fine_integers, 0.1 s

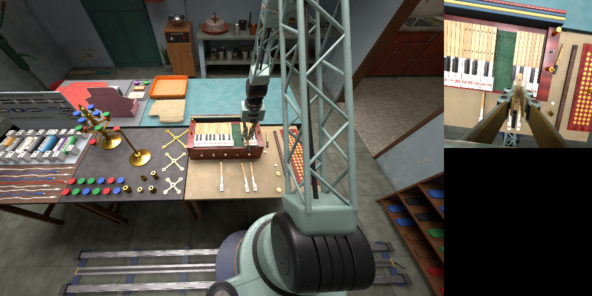R 645 -155 208, -2 0 -100, -26 -97 1, 11. Base. Camera 50 189 1000, 56 -17 -81, -28 -96 0
64458,-15482,20796,31069,-4136,-339,1073,0,0,0

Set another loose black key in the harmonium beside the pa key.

70093,-13590,20813,31148,-4138,-8,4,0,-19,-1
